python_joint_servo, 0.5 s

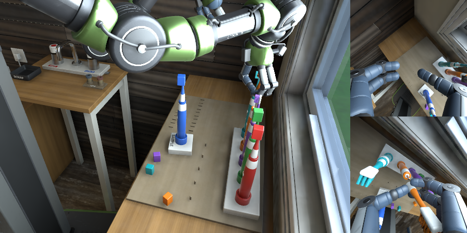R joints -28 46 53 27 -99 94, 637 96 231, 9 -20 -97, 47 -86 22, 0, tips 0 -8 128, 12 11 131, -12 5 129. L joints 10 9 131 21 -105 116, 528 304 348, 27 35 -90, 57 -81 -15, 33, tips 0 25 129, 12 -25 130, -12 -25 131. Torso joints 763. Base. Camera 446 -545 623, -4 80 -60, 100 5 1
right.servo_j([-0.488, 0.798, 0.928, 0.479, -1.721, 1.639])
right.gripper.move(0.000)
right.move_thumb(0.000, -0.008, 0.128)
right.move_index(0.012, 0.011, 0.131)
right.move_middle(-0.012, 0.005, 0.129)
left.servo_j([0.174, 0.166, 2.279, 0.366, -1.834, 2.026])
left.gripper.move(0.033)
left.move_thumb(0.000, 0.025, 0.129)
left.move_index(0.012, -0.025, 0.130)
left.move_middle(-0.012, -0.025, 0.131)
torso.move(0.763)
base.move(0.000, 0.000, 0.000)

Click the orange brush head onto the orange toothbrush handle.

right.servo_j([-0.484, 0.817, 0.866, 0.474, -1.680, 1.610])
right.move_thumb(0.000, 0.000, 0.124)
right.move_index(0.012, -0.001, 0.124)
right.move_middle(-0.012, 0.003, 0.129)
left.servo_j([0.174, 0.166, 2.279, 0.367, -1.834, 2.026])
left.move_index(0.012, -0.025, 0.131)
